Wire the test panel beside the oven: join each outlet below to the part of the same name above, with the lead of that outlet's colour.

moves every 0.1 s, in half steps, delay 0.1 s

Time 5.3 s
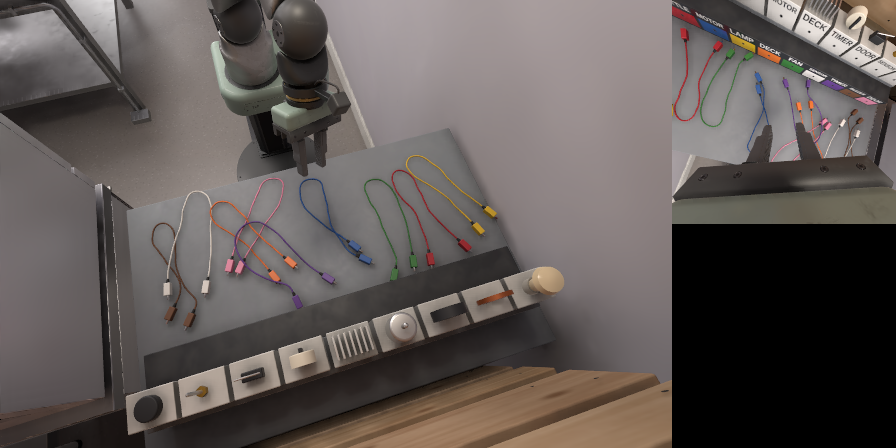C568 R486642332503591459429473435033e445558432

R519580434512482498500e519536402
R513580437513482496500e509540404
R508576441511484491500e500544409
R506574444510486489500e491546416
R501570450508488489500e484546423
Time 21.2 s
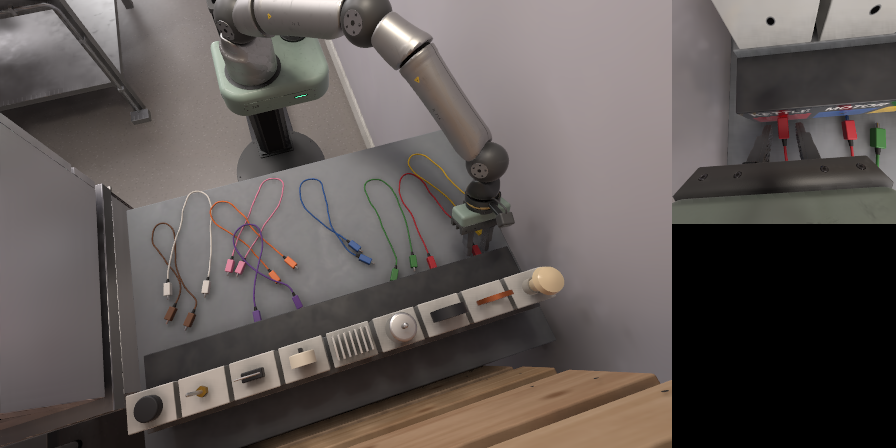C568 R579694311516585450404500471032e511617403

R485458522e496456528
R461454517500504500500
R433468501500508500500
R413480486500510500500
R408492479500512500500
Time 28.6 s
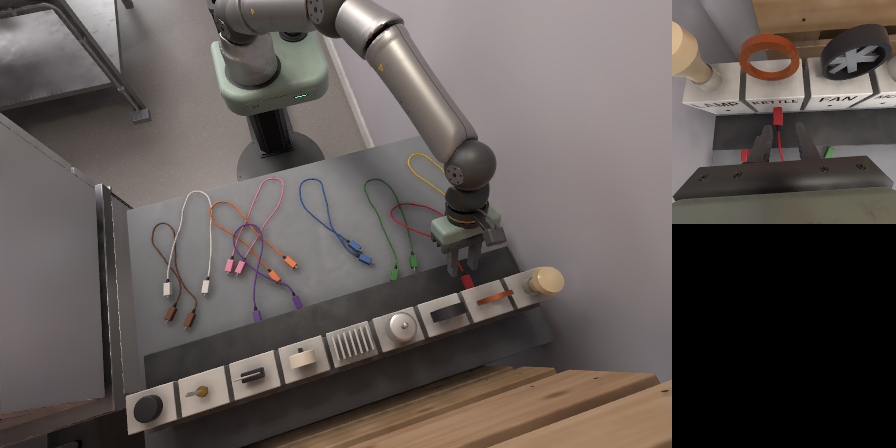C568 R558666293519585450406500465032e496604394

R409520534502468500500
R405528531502468500500
R405528531502468500500
R405528533502466502500
R407534532500466502500
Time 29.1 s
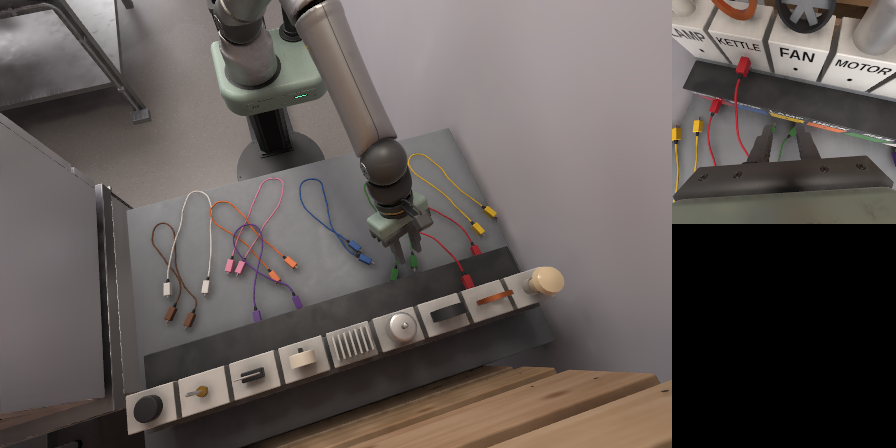C568 R532672302533585458421500439032e473582396

R413546529500470500500
R424556526502472500500
R443552518502478500500
R462542513500486500500
R481526507500494500500
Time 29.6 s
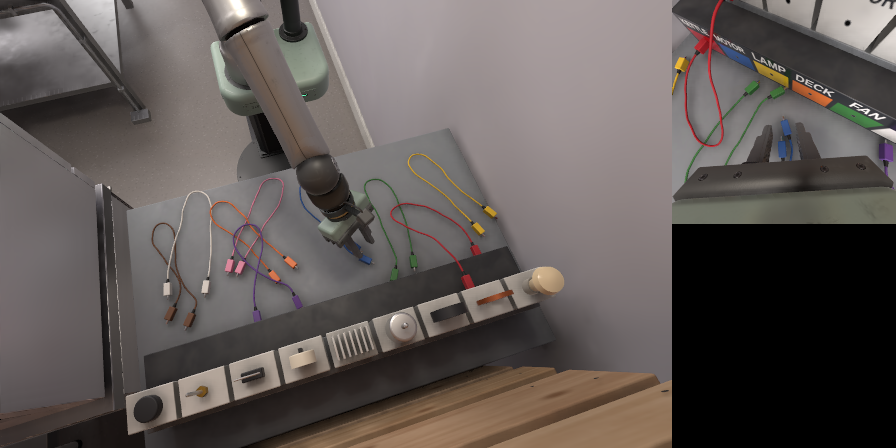C568 R513683309541585467438500422032e449579389

hold
hold
hold
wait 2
R509522493500502500506
R516544488
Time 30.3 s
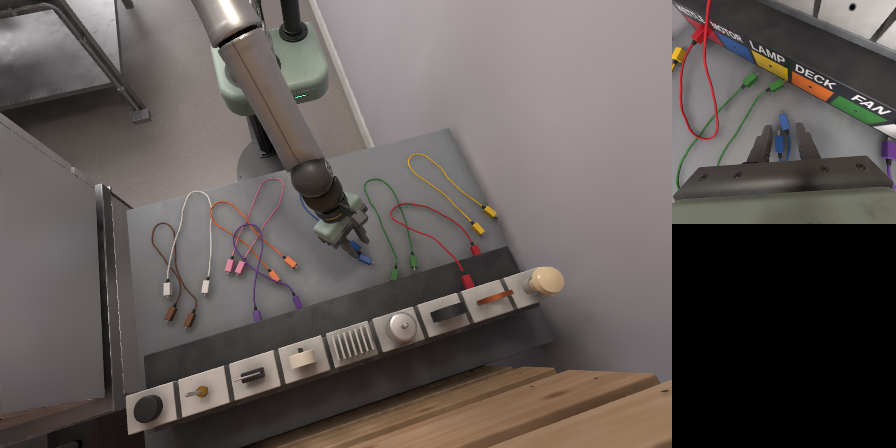C568 R511686310542585468440500420032e446580387

R515546490
R509534493500502500500
R507530495
R505528497
R502516498
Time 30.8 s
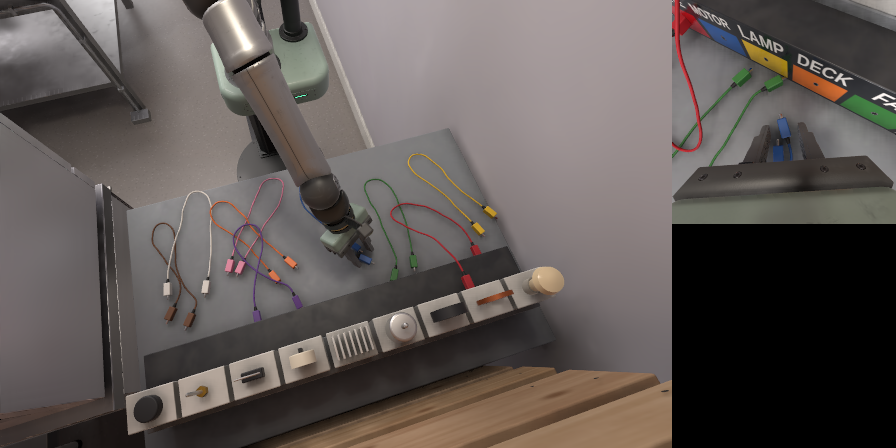C568 R514697307542585468438500421038e450587381

hold
hold
R500498500500500500462
hold
hold
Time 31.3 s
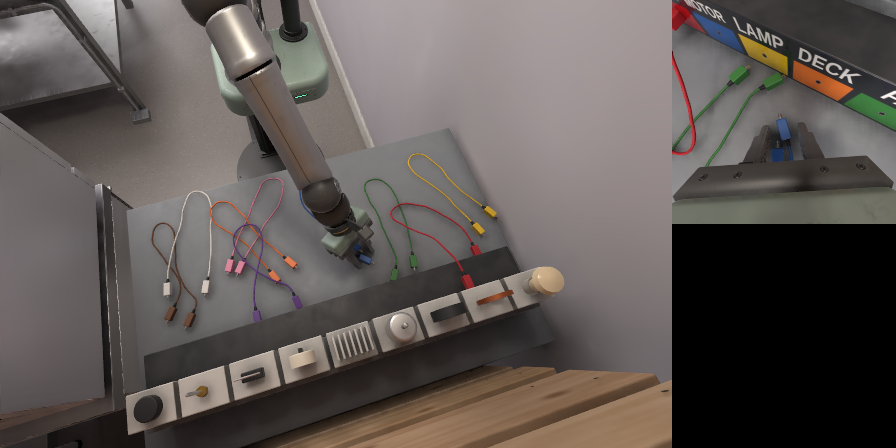C568 R514699307542585467438500421032e450588380

hold
hold
hold
R510476499500506500500
R522454499500512500500
R540448501500520500500
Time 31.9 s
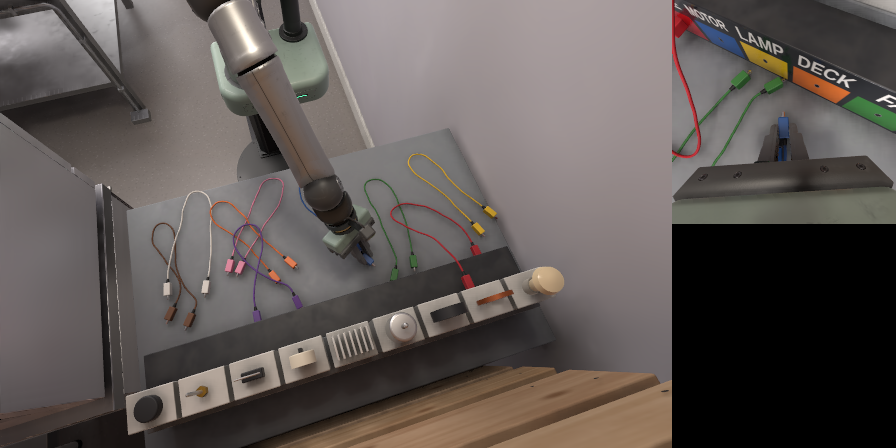C568 R516695307541585466436500423013e451587381

R552454501500528500500
R566470503500532500500
R570488504500534502500
R570504504500536502500
R572508504498534500500
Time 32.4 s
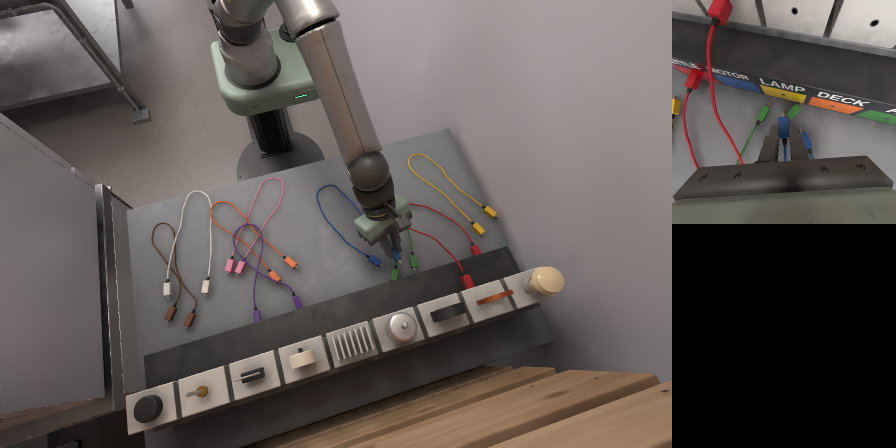C568 R532687307530585457417500444013e474584395

R570510504498534500500
R568510505500532500500
R564512507500524500500
R554516507500516500500e561550528
R545520508500508500500e542540518
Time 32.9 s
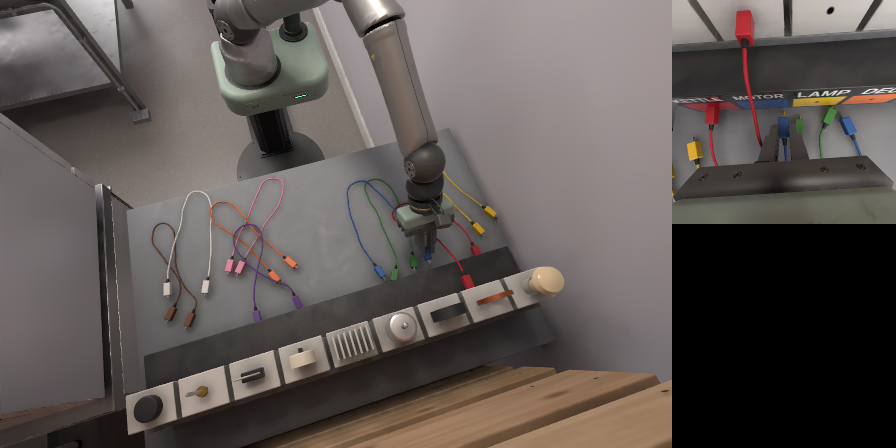C568 R550690309517585450405500469013e500596407

R537520509
R520512505
R508504501
hold
hold
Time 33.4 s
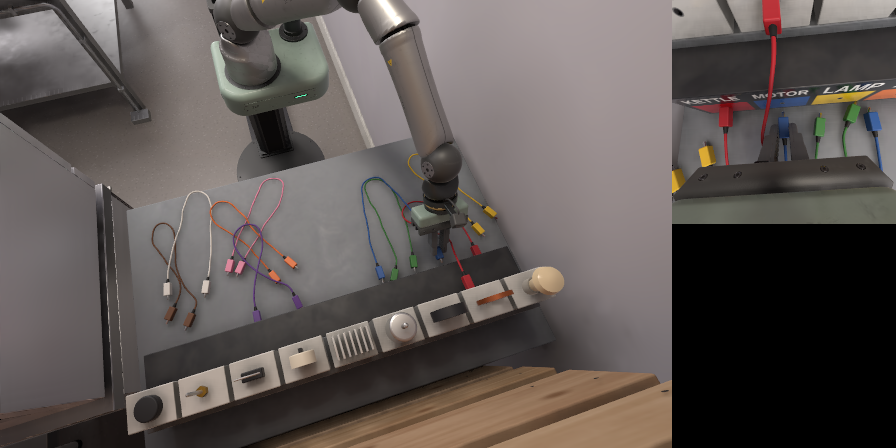C568 R557693310515585450404500471013e507603409

R501500492
R502500486
R504500484
R506500487
R504500486
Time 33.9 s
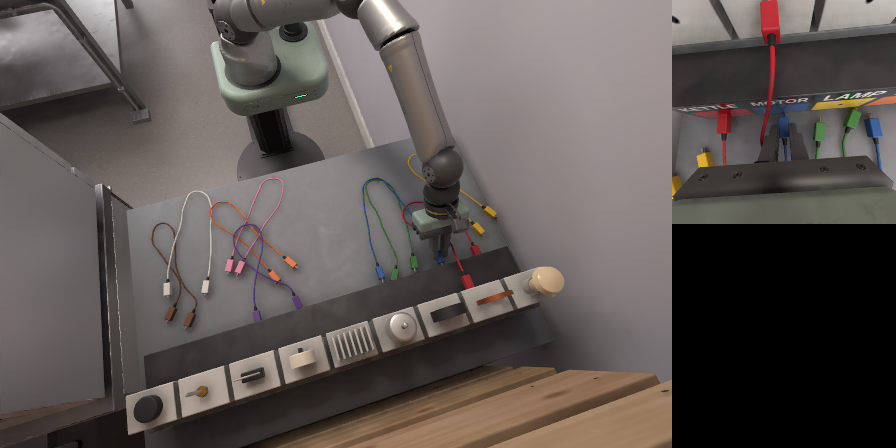C568 R557694307515585450404500470013e507604408

R504500484
R504500482
R503502480
R502502484
R502502484
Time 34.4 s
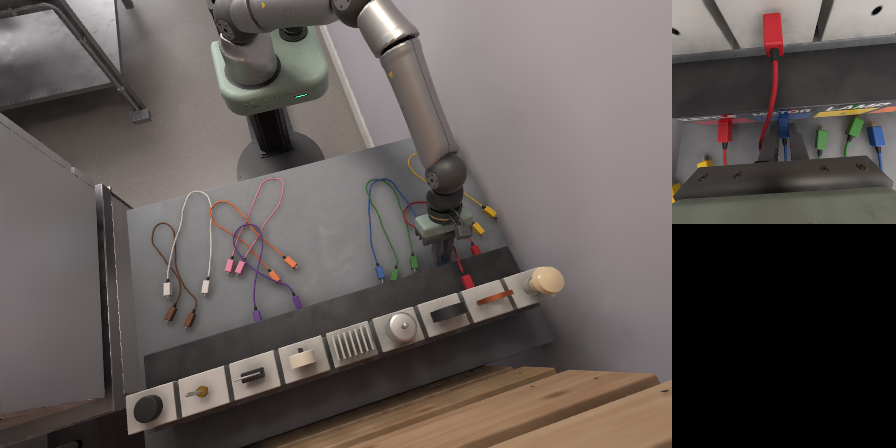C568 R558693305516585450405500470013e507607405

R502502482
R502502484
R501502490
R499502496
hold
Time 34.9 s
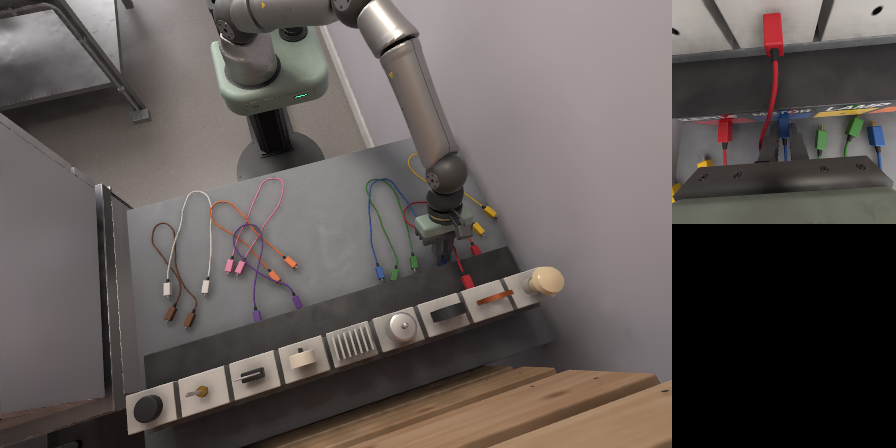C568 R558693305515585450405500470013e507607405

hold
R498502498
R498502502
hold
R498500502500500500519
hold
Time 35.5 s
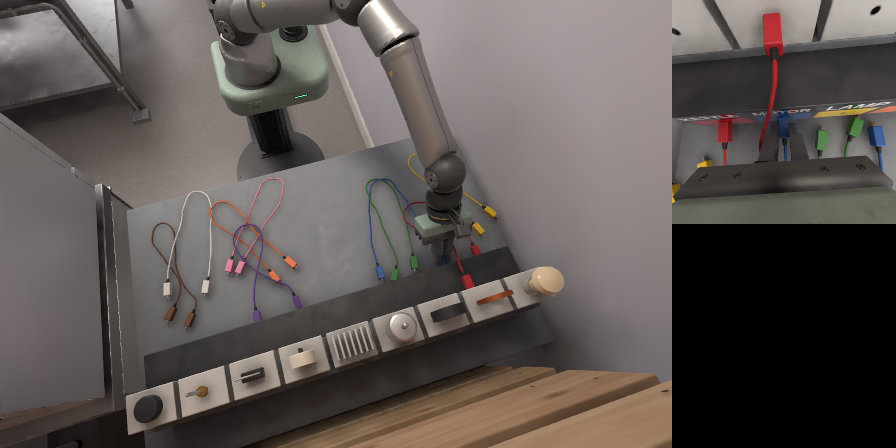C568 R558693305516585449405500470013e507606405

hold
hold
hold
hold
R496478514
R491452523500502500500
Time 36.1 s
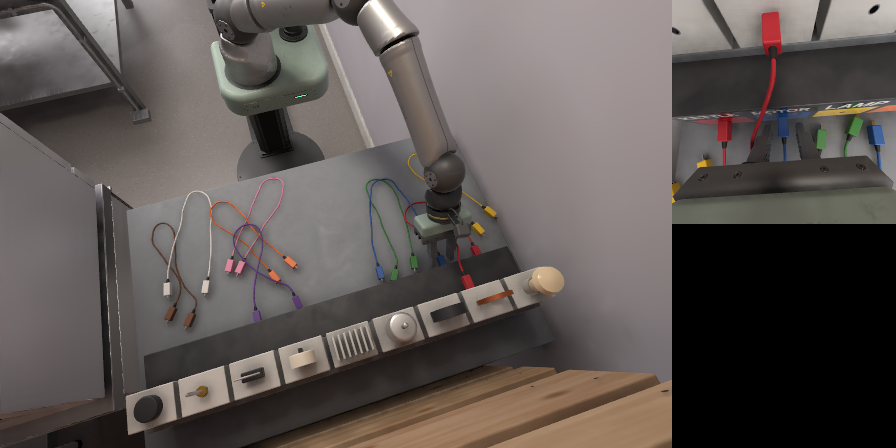C568 R558693305516585450405500470032e506606405

R489428521500506500500
R486420510502510502500
R472418498500518500500
R457432486500528500500
R446476481500534500500
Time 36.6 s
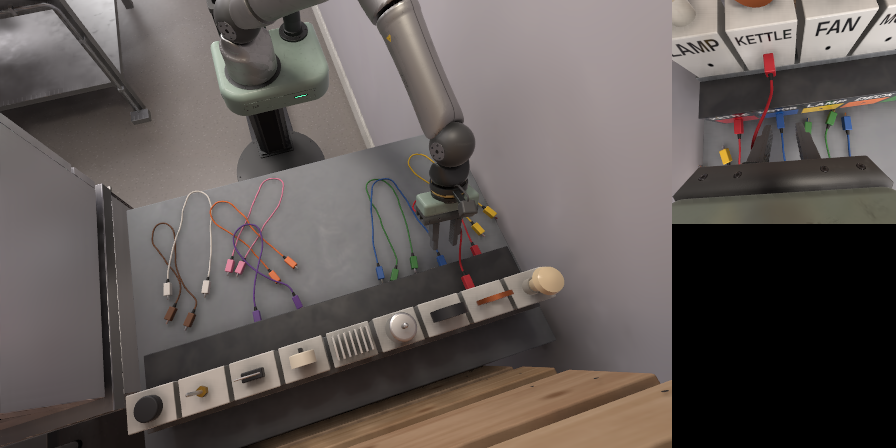C568 R554675309512585448402500478032e503596413

R440524478500536500500
R438558477500538502500
R442568480500536502500
R456560484500530500500
R465540487498522500500
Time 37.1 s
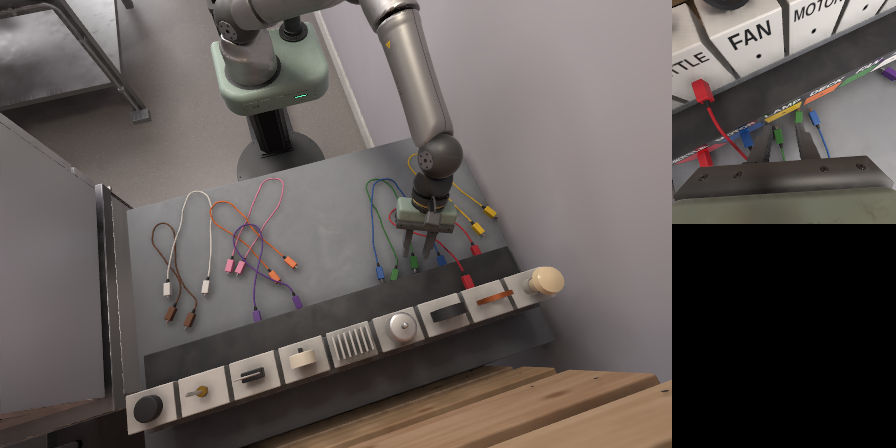C568 R538681303493585448401500512032e508602412

R483520494500512500500
R496508499
hold
hold
R497520492500500500494
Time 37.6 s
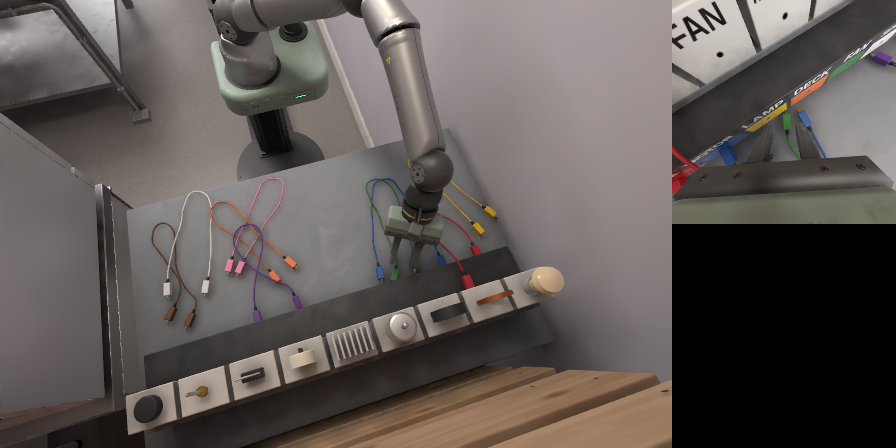C568 R533687301488585449403500523032e509606411

R494542483500502500500
R495546481
R498536488
R497530492
R499526494
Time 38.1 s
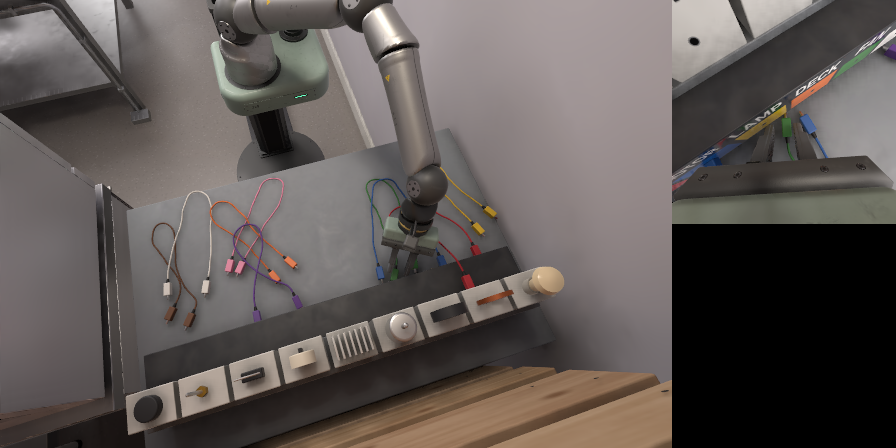C568 R532695298488585449403500524026e510612407

R499516496
hold
hold
R500500500500500500474
hold
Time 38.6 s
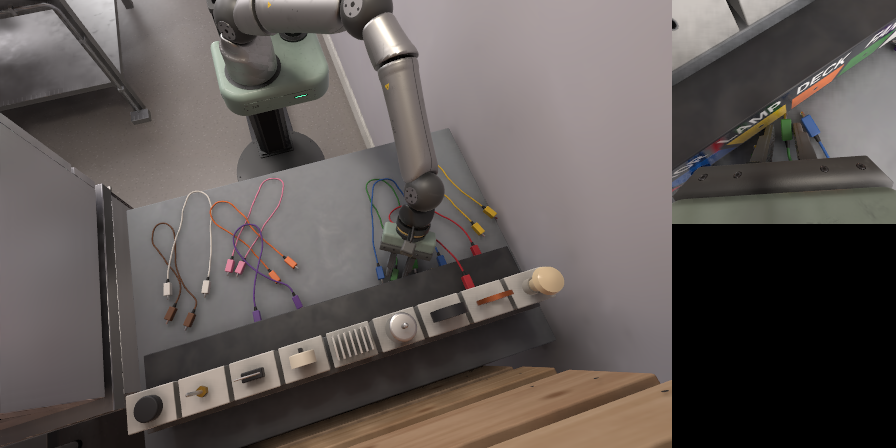C568 R532699297488585449403500524026e511614405

hold
hold
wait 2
R489476509500496500500e498478516
R474452515500490500500e485448524
R454442514500482500500e462422515
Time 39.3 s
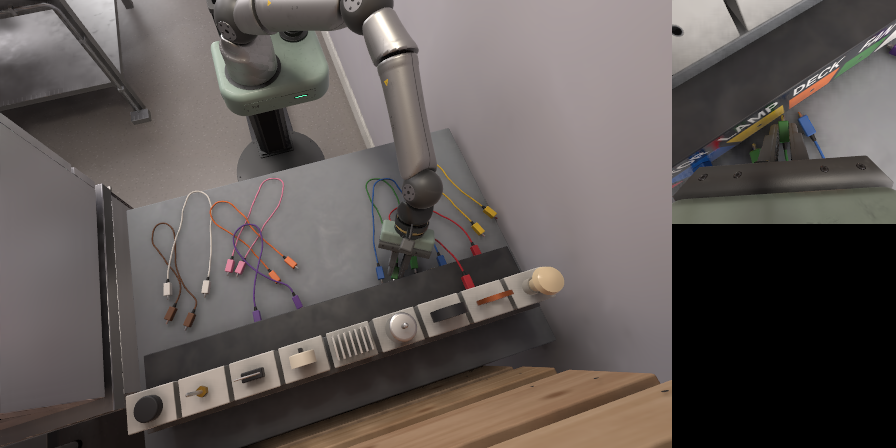C568 R531696298489585448402500521013e511612407

R436450507500474500500
R420466493500468500500
R414486482502466500500
R410500476502466500500
R413504474500466500500
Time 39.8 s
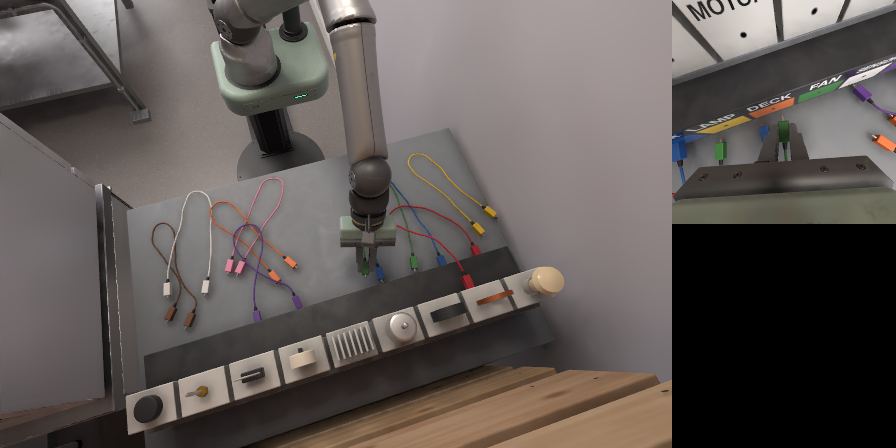C568 R511687297503585448400500494013e493591404

R423510473500468500500
R437518475500474500500
R463528479500484500500
R484534484500492500500
R497524492
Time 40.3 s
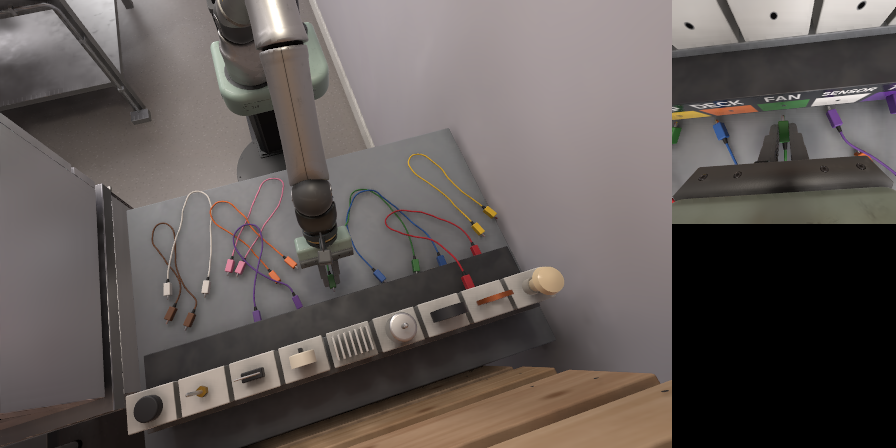C568 R494691290515585450404500471013e468585390

hold
hold
hold
R501500492506500501500
R504500486512498504500
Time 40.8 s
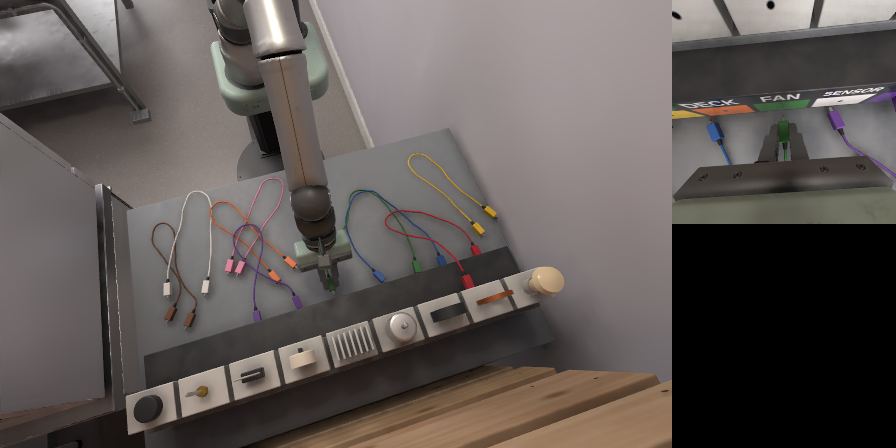C568 R494693290515585450404500471013e467586387

R504500484
R506500487
R506500487
R506500485
R504498482
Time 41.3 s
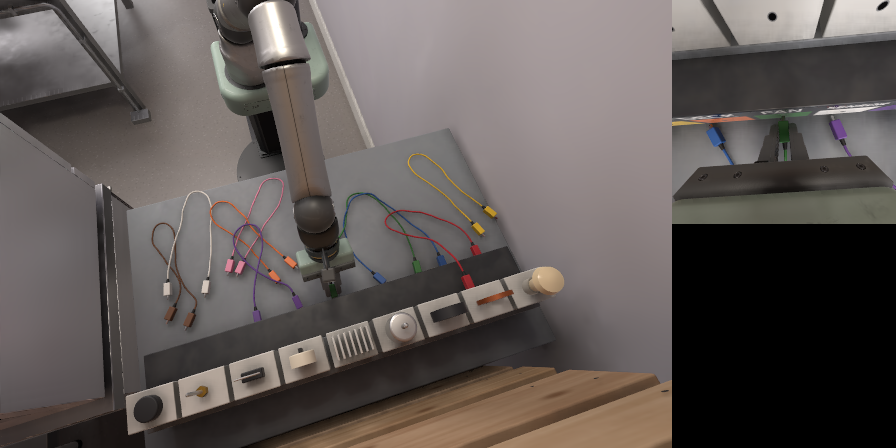C568 R495694286514588455405500470013e469590385

R507500481
R507500481
R504500484
hold
hold
R503500492
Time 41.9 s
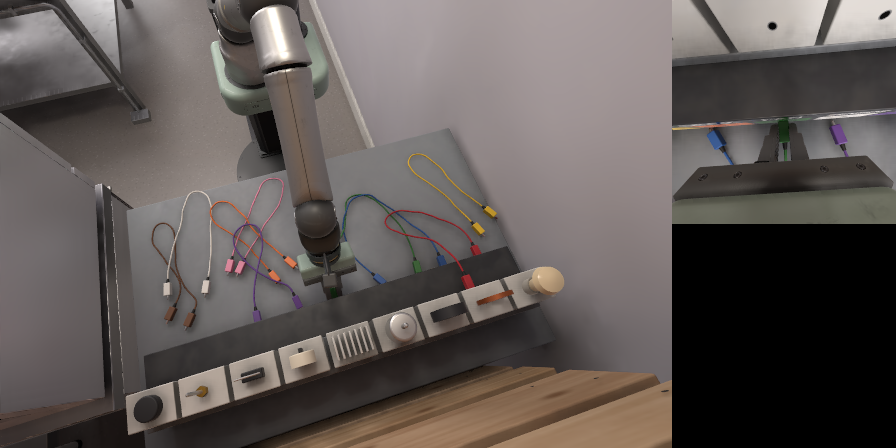C568 R496693284514588456405500470013e469592383

R502500498
hold
R500500498
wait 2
R500500500
R500500502
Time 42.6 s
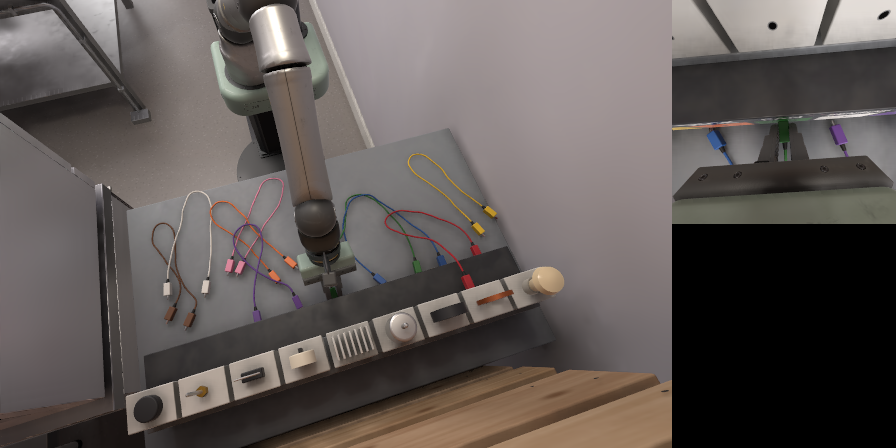C568 R496693284514588454405500470013e469591384

hold
R500500502502500500519
hold
hold
hold
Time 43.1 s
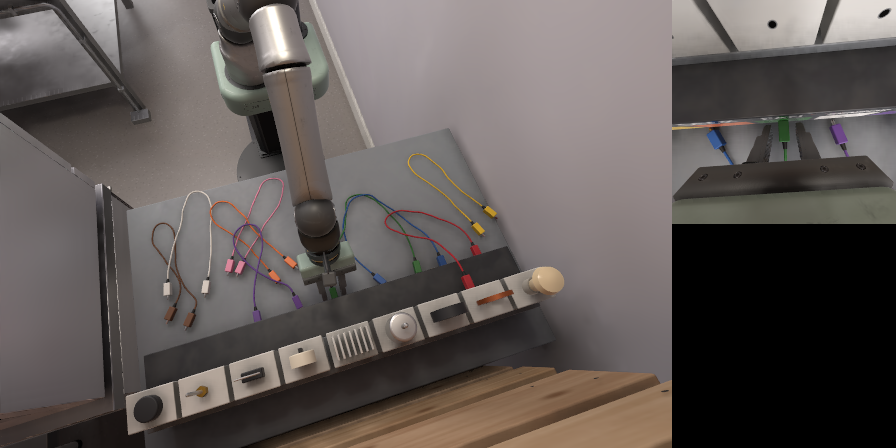C568 R496693284514588455405500470032e469591384

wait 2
R498478512
R499456524500498500500
R512456528498486500500
R531472524498474498500
R541484522498468498500
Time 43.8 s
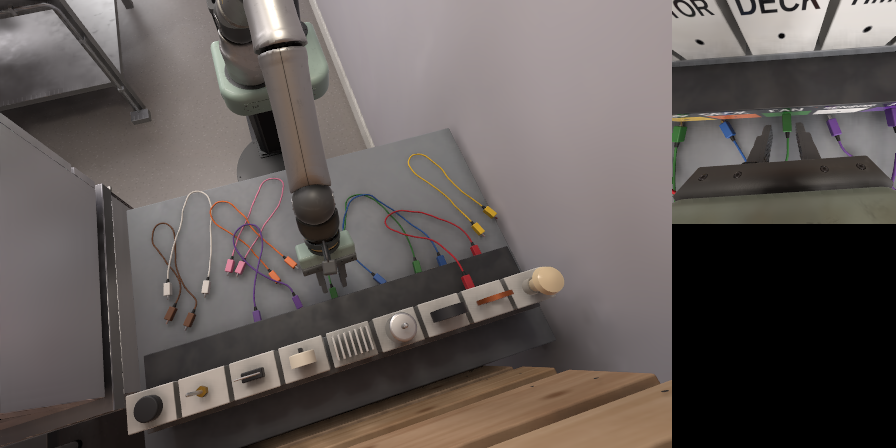C568 R497686289516588455406500466032e467586388

R548490521496464497500
R550494519496462497500
R548496519496464497500
R550502519498464498500
R548506517498464498500
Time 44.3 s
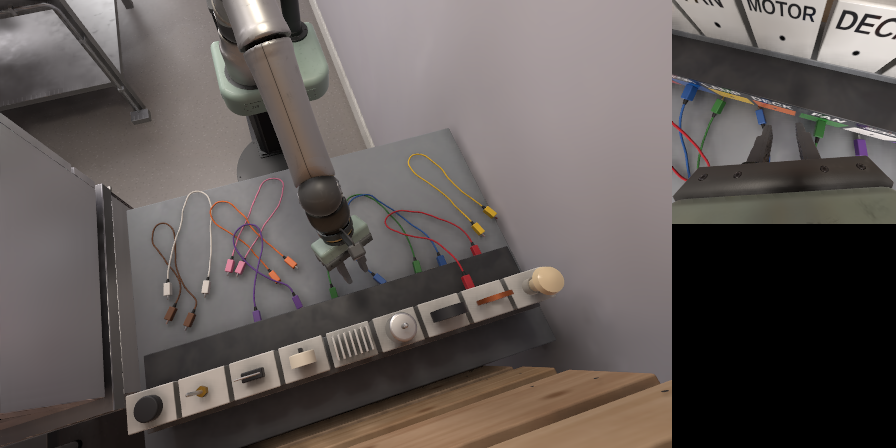C568 R510684294532586460423500437032e458584386

R539512513498470498500
R529516512498480498500
R515512506498490498500
R504504501500496500500
R500500500
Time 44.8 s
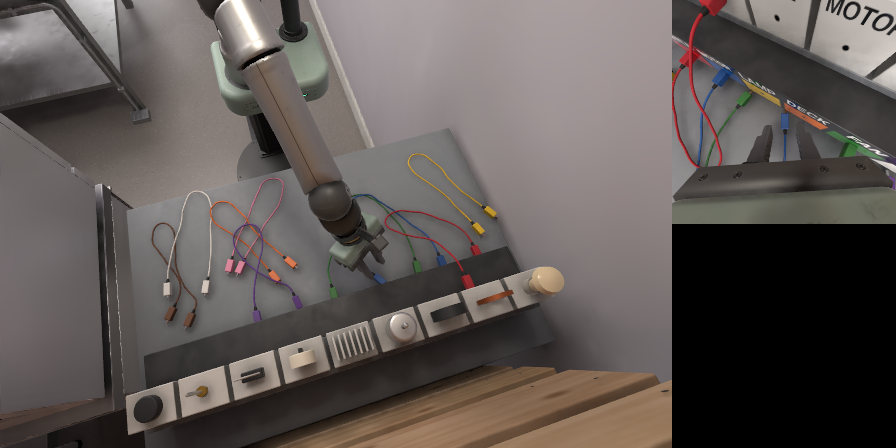C568 R519686298542585468440500420032e454587381

hold
R500504498
R507522493500506500500
R514540488500512500500
R516542488500512500500
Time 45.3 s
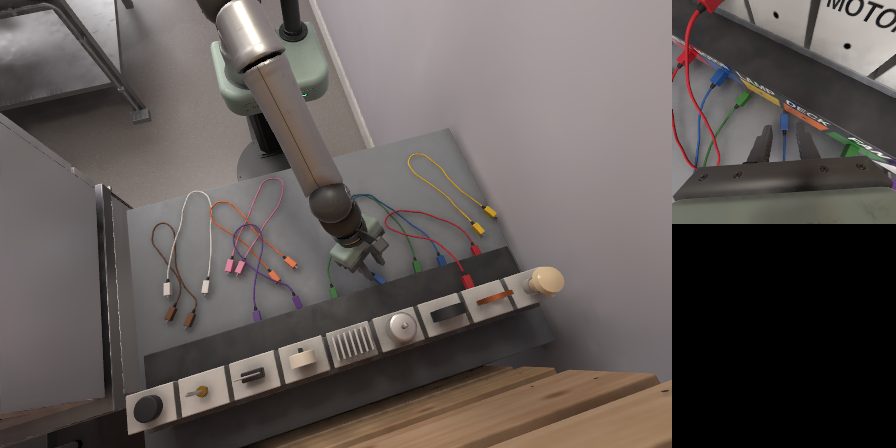C568 R519689297542585468438500421032e456589380

R509536491
R507532493
R505528495500502500500
R504516499
hold
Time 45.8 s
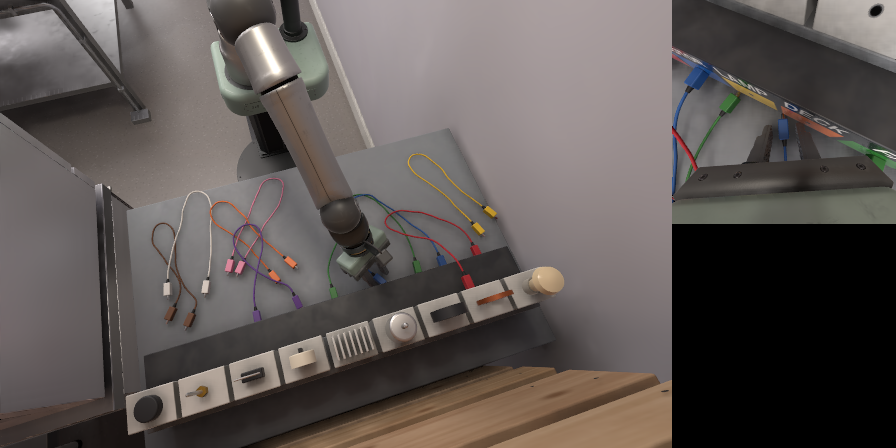C568 R522698295540585465434500425032e461595377

hold
R500500500500500500468
hold
hold
hold
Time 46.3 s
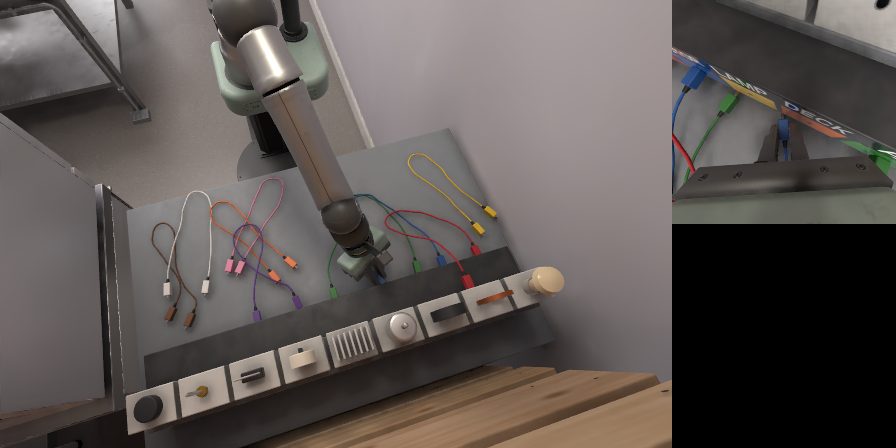C568 R523699295539585465434500425013e461595377

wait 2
R497470506500504500500
R494440513500510500500
R492418517500518500500
R490414513500522500500
R490420501500526500500
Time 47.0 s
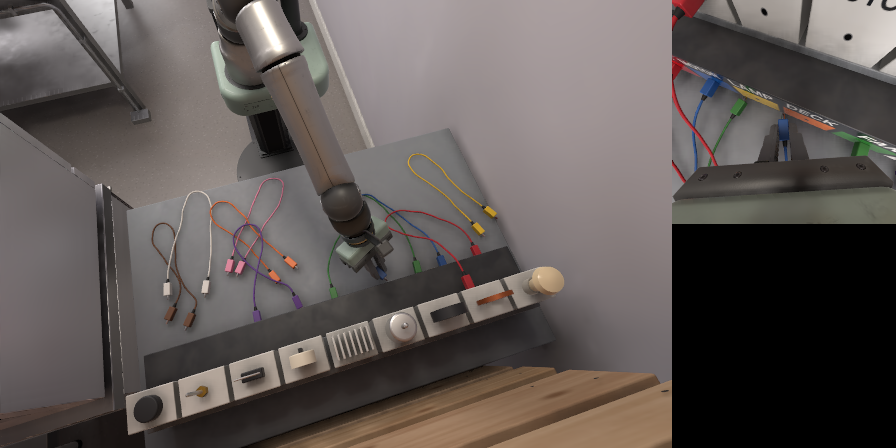C568 R521688297537585462428500430013e462587384

R490434486500532500500
R494458469500536500500
R494474457500538502500
R497488451500534502500
R501494448500530500500
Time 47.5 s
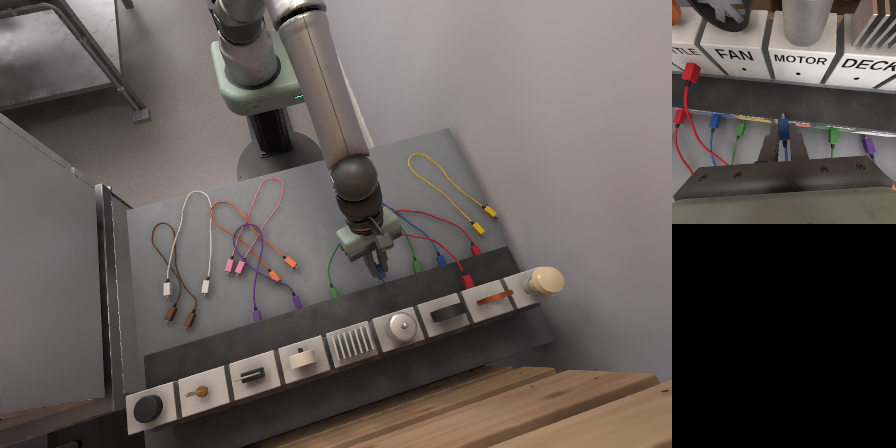C568 R519673291524585453410500456013e473583394

R503498450500520500500
R508502457498510500500
R505502475498504500500e516524488
R501500490
hold
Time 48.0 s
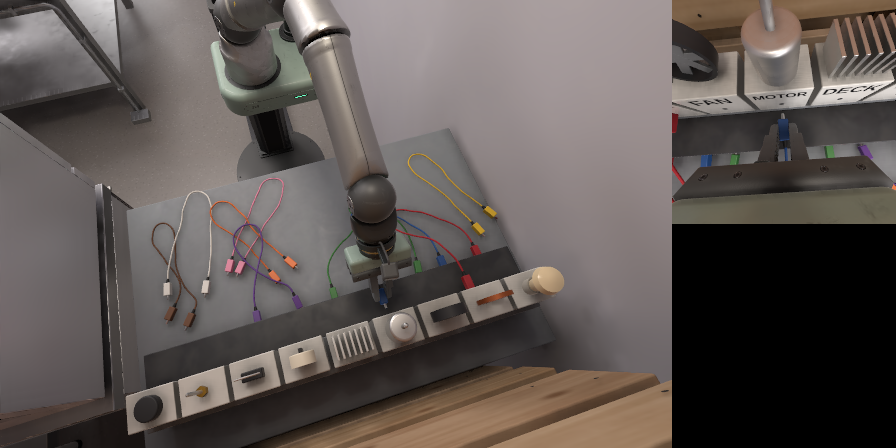C568 R520672280515585449404500471013e481593390

hold
hold
R503500494
R506500487
R506500485
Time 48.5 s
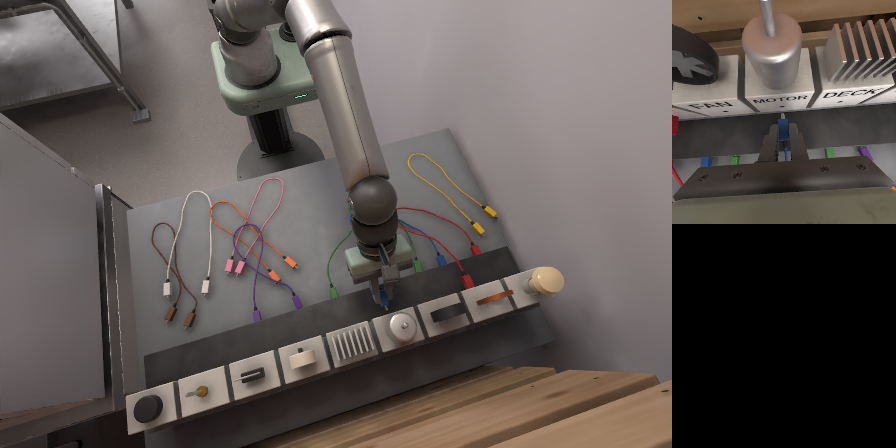C568 R520672279515585449404500471013e481593389

R504500484
R504500484
R504500484
R504500484
R506500483
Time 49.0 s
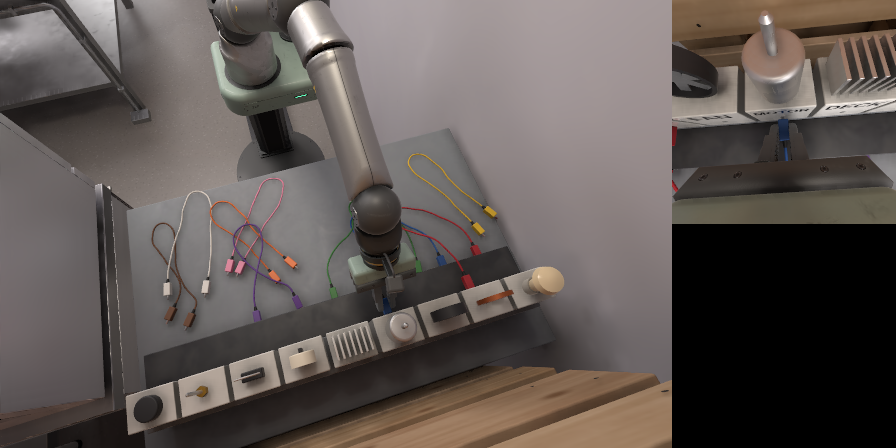C568 R522672275515585450404500471013e481597386

R504500484
R504500482
hold
hold
R503502490
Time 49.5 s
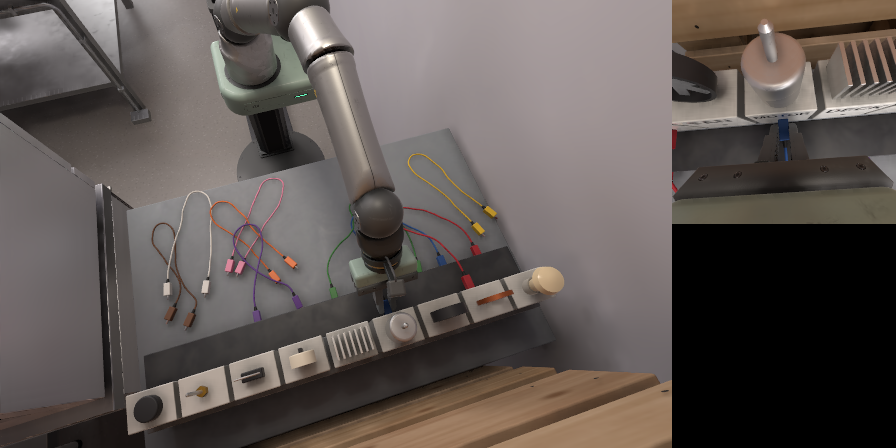C568 R522672274515586451404500471013e482599385

R503502494
R501502496
hold
hold
R500500498
R500500502
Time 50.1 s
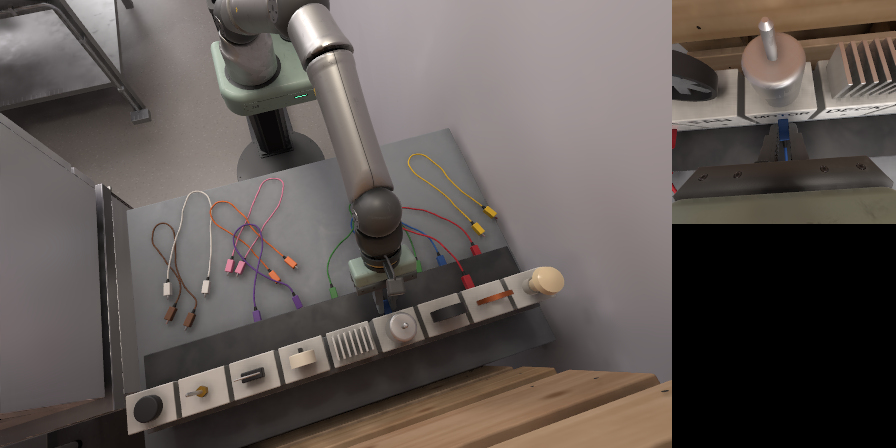C568 R522672274515585450404500471013e481598385

hold
R500500502500500500519
hold
hold
hold
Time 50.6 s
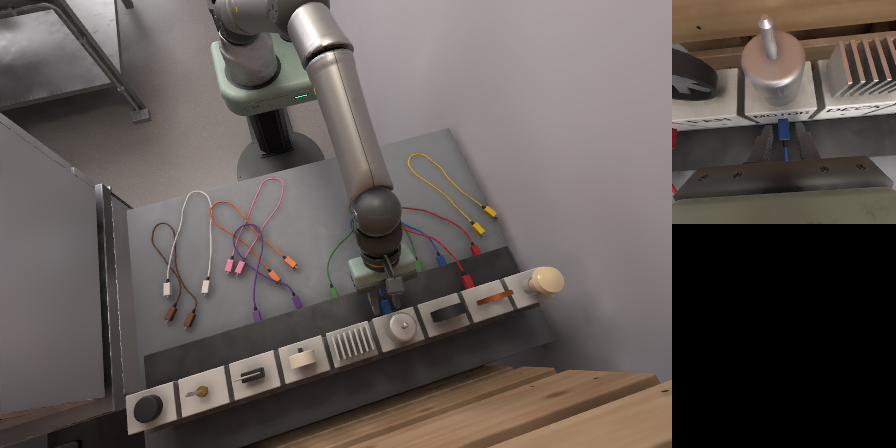C568 R522672275515585449404500471032e481598386

hold
hold
R496482512
R496466528
R512470544500502500500
R531492555500506500500
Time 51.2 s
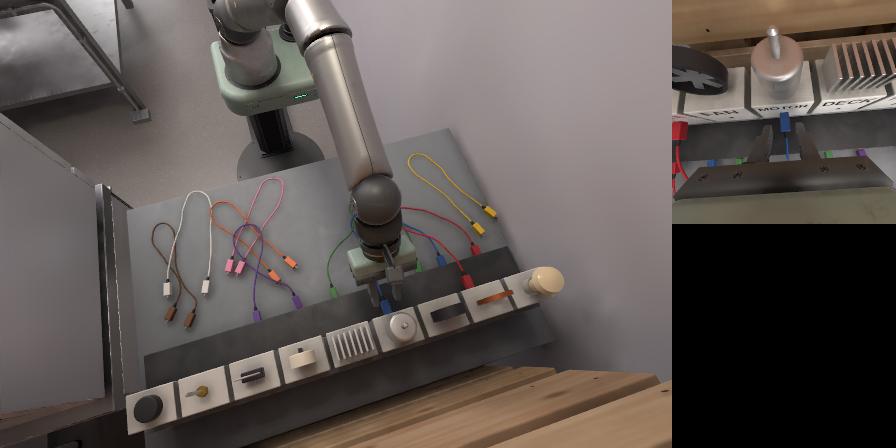C568 R521667279516585449404500471032e481594389

R550508565500506500500
R559516571500508500500
R561530569500508500500
R556544564500506502500
R547560553500506500500
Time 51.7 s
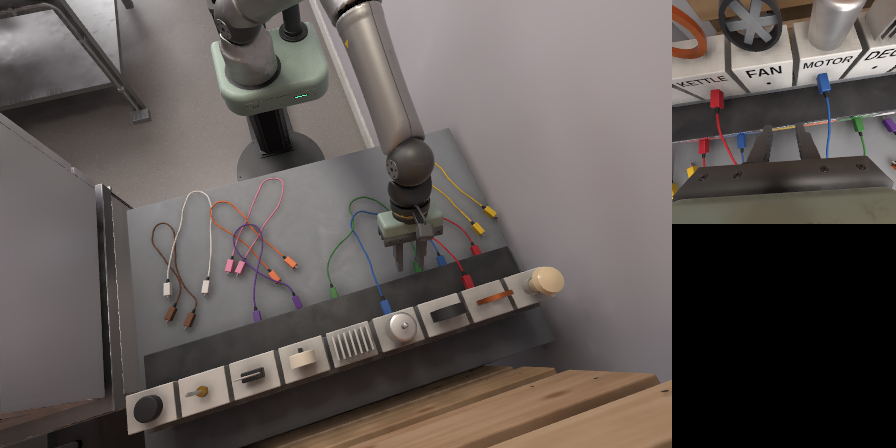C568 R536672297512585448403500477032e490589402

R540568544502506500500
R528562532
R519544523500502500500
R511522512
R504506503
